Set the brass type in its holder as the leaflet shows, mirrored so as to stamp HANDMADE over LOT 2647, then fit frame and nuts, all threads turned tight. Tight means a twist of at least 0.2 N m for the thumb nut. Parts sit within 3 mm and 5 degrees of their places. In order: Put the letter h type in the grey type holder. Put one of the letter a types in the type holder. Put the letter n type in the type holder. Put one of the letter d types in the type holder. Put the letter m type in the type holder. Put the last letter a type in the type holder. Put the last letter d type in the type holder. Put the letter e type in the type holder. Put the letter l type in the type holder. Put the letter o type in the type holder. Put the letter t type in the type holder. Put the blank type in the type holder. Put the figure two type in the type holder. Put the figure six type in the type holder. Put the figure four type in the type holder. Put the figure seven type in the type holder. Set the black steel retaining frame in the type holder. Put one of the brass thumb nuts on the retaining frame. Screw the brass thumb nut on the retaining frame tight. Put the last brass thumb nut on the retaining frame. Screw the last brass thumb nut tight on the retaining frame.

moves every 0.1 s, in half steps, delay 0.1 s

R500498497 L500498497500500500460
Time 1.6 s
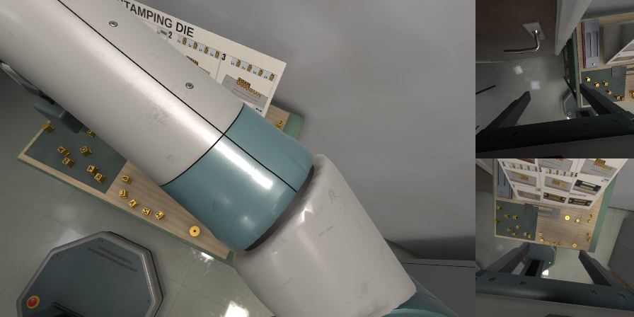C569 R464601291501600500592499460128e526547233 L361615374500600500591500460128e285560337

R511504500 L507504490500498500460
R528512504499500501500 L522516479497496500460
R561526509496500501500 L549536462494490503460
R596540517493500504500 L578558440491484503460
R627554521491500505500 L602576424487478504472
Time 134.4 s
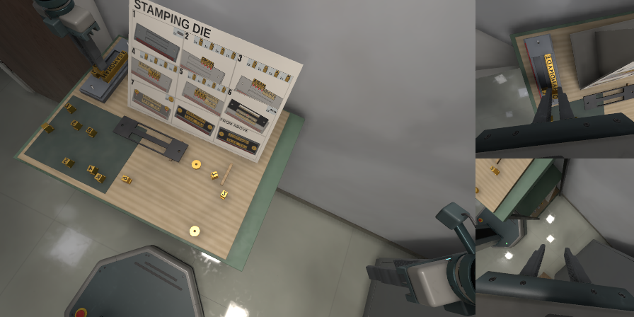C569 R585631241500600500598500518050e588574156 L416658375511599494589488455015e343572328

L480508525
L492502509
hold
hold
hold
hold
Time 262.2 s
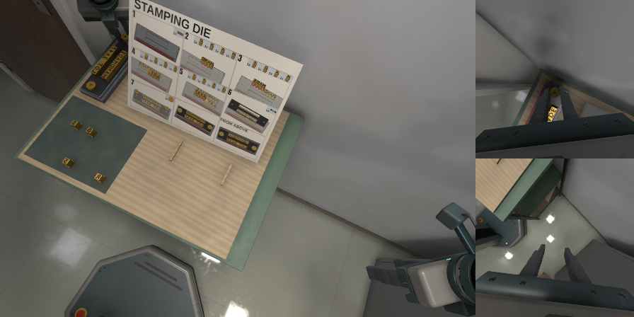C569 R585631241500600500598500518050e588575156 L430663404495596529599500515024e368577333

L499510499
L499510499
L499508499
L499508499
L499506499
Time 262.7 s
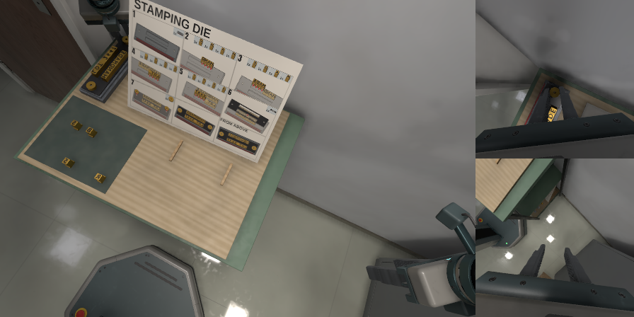C569 R585631241500600500598500518050e588575156 L430666404495596529599500515024e368579333

hold
L499502499
hold
hold
L499500499500540500500
L499500499500580500500
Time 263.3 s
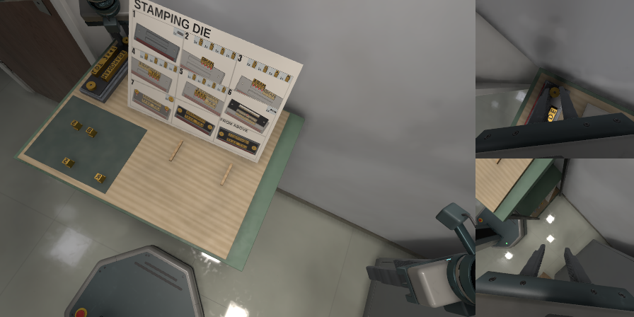C569 R585631241500600500598500518050e588575156 L430667404495596529599500515024e368579333

L499500499501610499500e439512495
L499500499501618499500
L499500499500616500500
L499500499501612501500
L499500499501610501500
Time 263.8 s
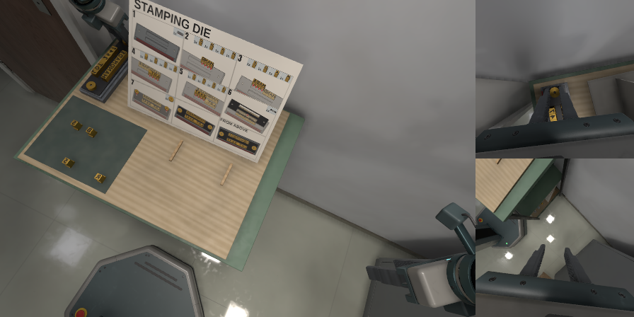C569 R585631241500600500598500518050e588575156 L430667404516596524584499446023e358581332

L499500499503606500500e506528500
L499500499503580500500
hold
hold
L497500500
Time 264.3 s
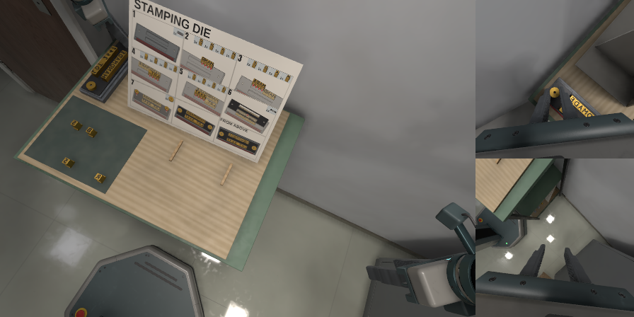C569 R585631241500600500598500518050e588575156 L430667404527595512543500410023e357586332

hold
hold
L499500501500468500510
L499500501500434500509
L499498501500406500500e504474501
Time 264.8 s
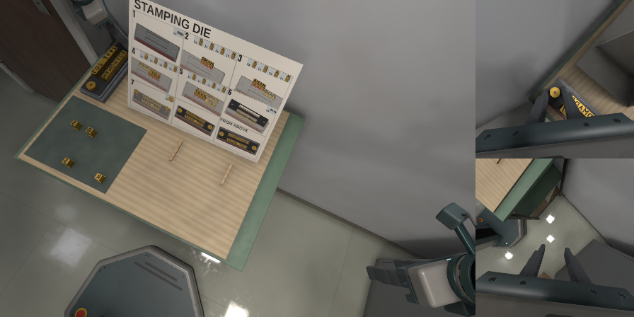C569 R585631241500600500598500518050e588575156 L430667404525596515553499415032e357585332

L499496501503396500500
L499496499501390499500
L499496499501386499500
L497498497500380500500e561484508
L497498500500378500500
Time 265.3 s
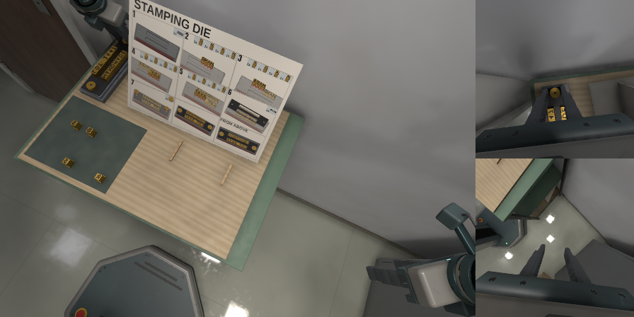C569 R585631241500600500598500518050e588575156 L430667404510596528594500466032e359581332

L497498500500406500500
L496498499500448500468
Re500500506 L497498497500512500500e500498500
L497498497500566500500
L500498497501602499500
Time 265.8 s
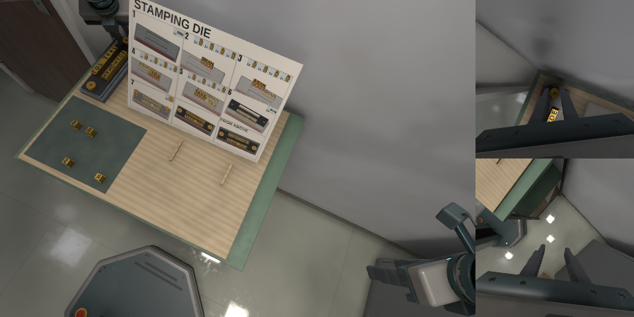C569 R586631241500600500598500518050e588574156 L430667404500596529600500500025e365579333

L500498497501614499500
L500498497501616499500e457518493
L500498497500614500500
L500498497500610500500
L497498497503608500500
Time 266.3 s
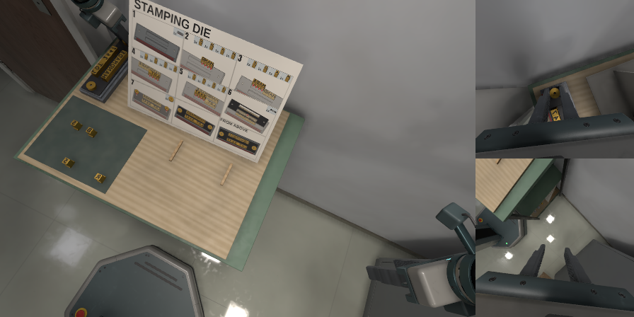C569 R585631241500600500598500518050e588574156 L431667404521596520571499430025e357583332

L497498497503582500500
L497498497503548500510
L497498500503496500507
L497498500500448500500e504484501
Re502506507 L497496500500416500500
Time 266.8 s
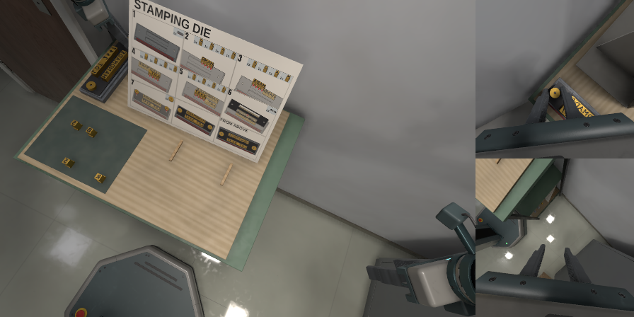C569 R585631241500600500598500518050e588574156 L431667404525596515552500414032e357585332

L497496500500398500500
L497498500500392500500e527476506
L497498500501388499500
L497498500501380499500
L497498497500376500500e572488507
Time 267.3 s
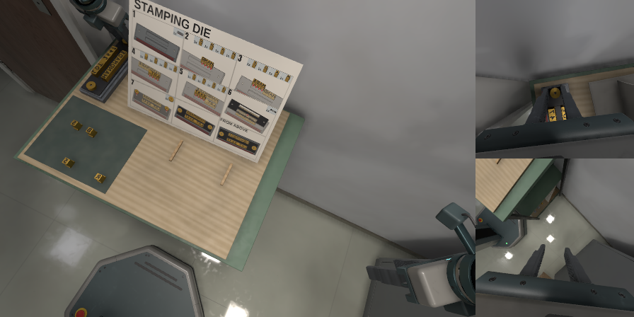C569 R585631241500600500598500518050e588575156 L430667404511596527593500463032e359581332

L496496499500398500500
L499496499501438501468
L499496499501498501500
L499498499501558499500e472502498
L499498499501596499500
